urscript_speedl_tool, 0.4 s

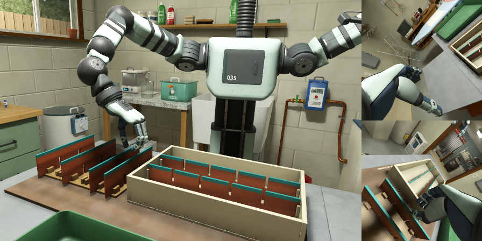R -115 221 599, 0 100 -1, 96 0 -29, 20, tips 13 23 105, 17 56 105, 3 55 106, -10 56 102. L 456 21 564, 0 100 0, 16 0 99, 81, tips 13 10 103, 18 -89 104, 3 -89 105, -11 -90 102. Base. Camera 334, 1 25 97, 100 -3 0

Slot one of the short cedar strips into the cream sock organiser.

speedl(in_tool([0.000, -0.005, 0.014, -0.01, 0.00, -0.02]), a=5) # right
rq_move(193) # right
set_thumb([0.000, 0.000, 0.000]) # right
set_index([0.000, 0.000, 0.000]) # right
set_middle([0.000, 0.000, 0.000]) # right
set_ring([0.000, 0.000, 0.000]) # right
speedl(in_tool([0.000, 0.000, 0.000, 0.00, 0.00, 0.00]), a=5) # left
rq_move(0) # left
set_thumb([0.000, 0.000, 0.000]) # left
set_index([0.000, 0.000, 0.000]) # left
set_middle([0.000, 0.000, 0.000]) # left
set_ring([0.000, 0.000, 0.000]) # left
set_base([0.000, 0.000, 0.000])
